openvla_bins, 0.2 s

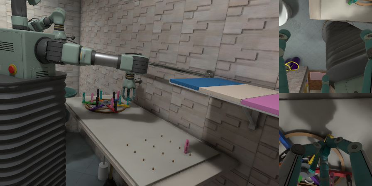R -78 40 1274, -10 91 40, 6 41 -91, 6, tips 0 -8 145, 13 4 143, -11 2 144. L -519 -248 1211, -10 96 25, 93 18 -33, 142, tips 0 82 147, 71 -41 147, -71 -41 147. Base. Camera 1279, 10 -96 -25

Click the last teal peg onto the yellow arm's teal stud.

128 127 128 128 128 128 0 128 118 134 141 134 135 114 134 136 128 128 128 128 128 128 255 128 128 128 128 128 128 128 128 128 128 128 128
